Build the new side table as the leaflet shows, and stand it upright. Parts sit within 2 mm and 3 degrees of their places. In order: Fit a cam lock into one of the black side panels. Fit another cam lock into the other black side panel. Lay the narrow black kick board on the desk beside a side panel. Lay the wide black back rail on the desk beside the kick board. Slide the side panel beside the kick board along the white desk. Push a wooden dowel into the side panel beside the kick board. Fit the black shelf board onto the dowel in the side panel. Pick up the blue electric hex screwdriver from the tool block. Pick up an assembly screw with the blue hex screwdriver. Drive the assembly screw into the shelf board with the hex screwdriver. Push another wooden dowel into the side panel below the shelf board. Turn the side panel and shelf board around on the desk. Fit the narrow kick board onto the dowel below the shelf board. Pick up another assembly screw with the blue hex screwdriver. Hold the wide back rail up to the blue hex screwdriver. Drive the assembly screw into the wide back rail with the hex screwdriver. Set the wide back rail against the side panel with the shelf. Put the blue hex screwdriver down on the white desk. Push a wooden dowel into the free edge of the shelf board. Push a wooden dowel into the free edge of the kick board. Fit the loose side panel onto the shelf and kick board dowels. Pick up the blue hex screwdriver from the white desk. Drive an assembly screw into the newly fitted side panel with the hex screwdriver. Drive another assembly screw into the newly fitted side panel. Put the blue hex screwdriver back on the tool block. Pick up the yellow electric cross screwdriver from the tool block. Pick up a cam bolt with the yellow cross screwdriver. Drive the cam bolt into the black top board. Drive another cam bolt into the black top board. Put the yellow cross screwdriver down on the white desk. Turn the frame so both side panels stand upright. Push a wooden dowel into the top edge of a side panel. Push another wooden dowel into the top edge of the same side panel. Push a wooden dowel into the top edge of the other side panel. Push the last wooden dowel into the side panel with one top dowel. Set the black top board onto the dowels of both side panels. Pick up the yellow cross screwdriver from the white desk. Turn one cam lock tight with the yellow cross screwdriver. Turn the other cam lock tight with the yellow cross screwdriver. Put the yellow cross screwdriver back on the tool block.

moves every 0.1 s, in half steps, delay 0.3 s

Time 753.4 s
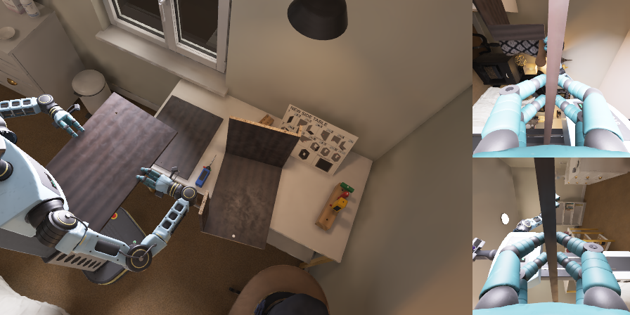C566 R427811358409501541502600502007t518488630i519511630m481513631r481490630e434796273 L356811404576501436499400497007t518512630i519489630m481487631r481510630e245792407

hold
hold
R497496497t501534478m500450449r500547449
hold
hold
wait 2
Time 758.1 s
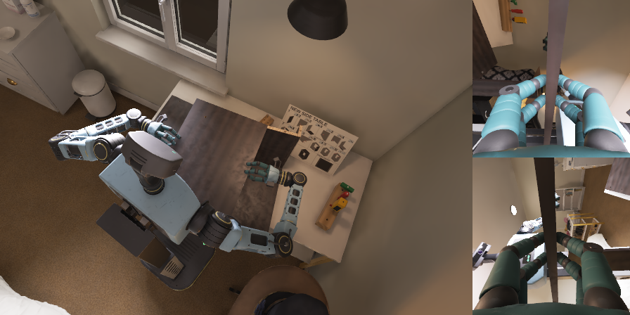C566 R542810367403500523499600495007t518488630i519511630m481513631r481490630e562795285 L463810398588500452502400505007t518512630i519489630m481487631r481510630e351794379

B536454513
B532458512
B529462511
B526467509
B523472508
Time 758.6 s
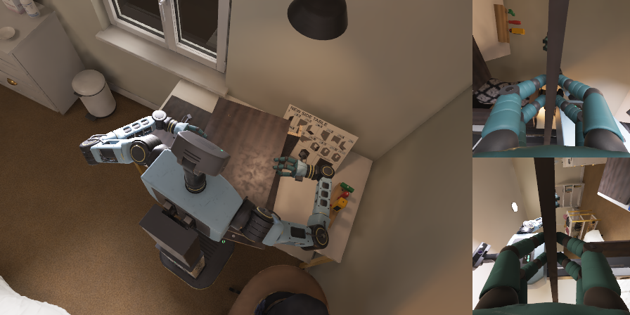C566 R572811373402500518499600495007t518488630i519511630m481513631r481490630e596795292 L491810400590500456502400505007t518512630i519489630m481487631r481510630e381794375

B518477507
B514482505
B510487503
Rm500449446r500546452 Lm500549445r499454455 B506492502
Li500546451r499455456
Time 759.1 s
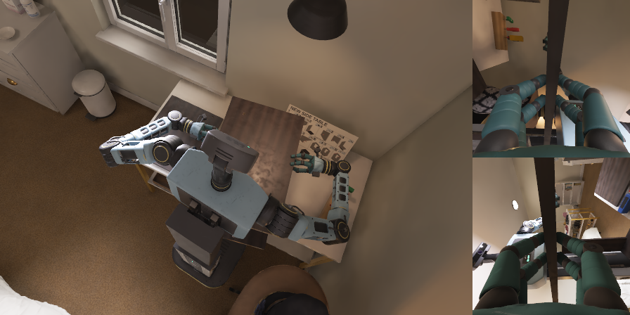C566 R589811378401500515499600495007t519488630i519511630m481513631r481490630e618795298 L508810402591500459502400505007t518512630i519489630m481487631r481510630e400794373

Ri500454451m500448445r500544455
hold
Li499545452r499455457
hold
hold
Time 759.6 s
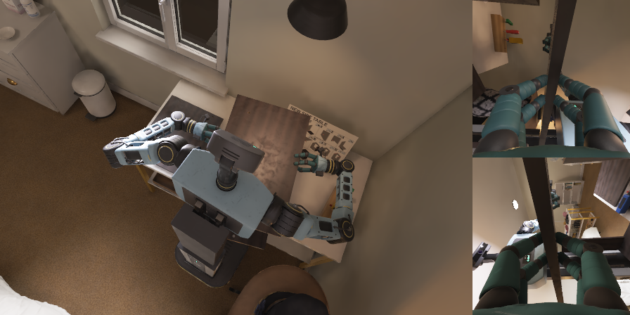C566 R592810378401500514499600495007t519487631i519511630m481515631r481492629e623795299 L510810402592499460502400505007t518513631i519490629m481486631r481509630e404794373

hold
R497494497496500501500
R496494495
hold
hold
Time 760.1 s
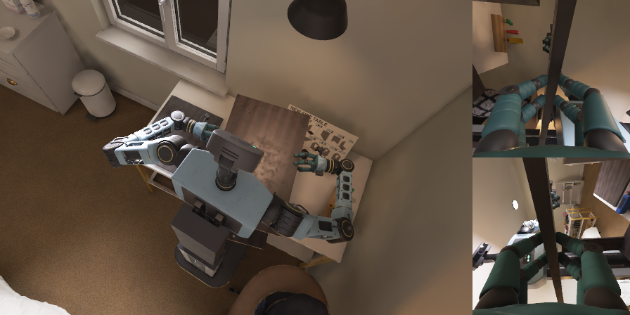C566 R592811379401500514499600495007t519487631i519511630m481515631r481492629e622795299 L510810402592499460502400505007t518513631i519490629m481486631r481509630e404794373

hold
R497496497498500501500 L497494497500500500500t501465477i499545454m500550444
hold
Rm500448444r500544456
hold
R497494497496500501500
